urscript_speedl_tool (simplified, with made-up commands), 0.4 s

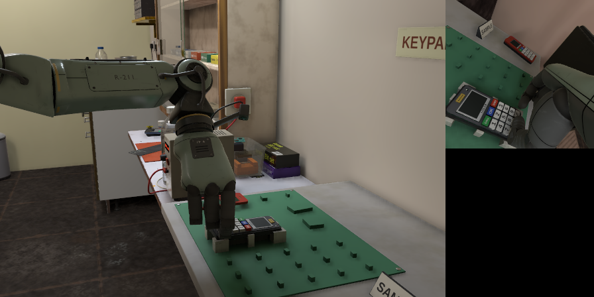R -8 313 644, 5 100 2, 19 1 -98, 7, tips 22 37 128, 25 74 131, 8 53 78, -13 50 69. Base. Camera 342, 0 26 97, 100 1 0

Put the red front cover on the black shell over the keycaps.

speedl(in_tool([-0.001, -0.001, -0.017, 0.00, 0.00, 0.00]), a=5)
rq_move(242)
set_thumb([0.000, 0.000, 0.000])
set_index([-0.003, 0.001, 0.000])
set_middle([0.000, -0.001, 0.019])
set_ring([0.000, -0.005, 0.019])
set_base([0.000, 0.000, 0.000])
